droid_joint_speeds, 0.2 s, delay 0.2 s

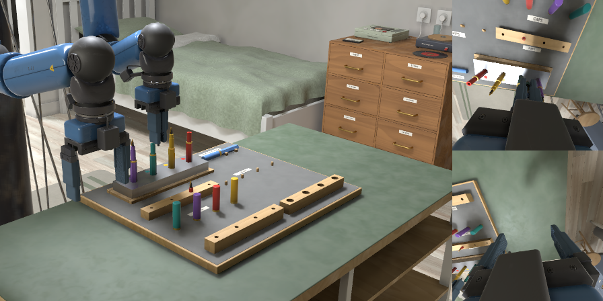R joints -5 30 78 -1 -108 4, 611 -186 1015, 0 0 -100, 0 -100 0, 94. L joints -14 1 112 1 -112 15, 427 115 980, 1 0 -100, 0 -100 0, 8. Torso joints 811. Base. Camera 1453 -784 1474, -63 69 -36, 73 68 3

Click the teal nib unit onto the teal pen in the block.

[0.00, 0.01, -0.02, 0.00, 0.01, 0.00, 0.00, 0.01, -0.12, -0.02, 0.00, 0.13, -0.01, 1.00, 0.000, 0.000, 0.000, 0.00]
